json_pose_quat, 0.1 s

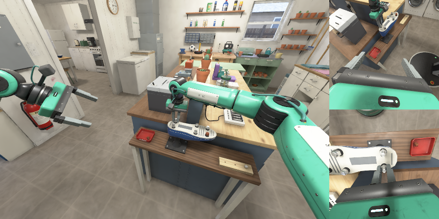R 680 6 191, 0 0 -100, 11 99 0, 15. L 470 324 373, 41 -64 -65, -91 -26 -32, 110. Base. Camera 143 12 617, 83 9 -56, 11 -99 0
{"right": {"position": [0.680, 0.006, 0.191], "rotation": [0.001, -0.056, -0.998, 0.000], "gripper": 0.015}, "left": {"position": [0.470, 0.324, 0.373], "rotation": [0.118, 0.686, -0.595, 0.402], "gripper": 0.110}, "base": [0.000, 0.000, 0.000]}

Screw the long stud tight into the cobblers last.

{"right": {"position": [0.680, 0.005, 0.191], "rotation": [0.002, -0.160, -0.987, 0.000], "gripper": 0.000}}
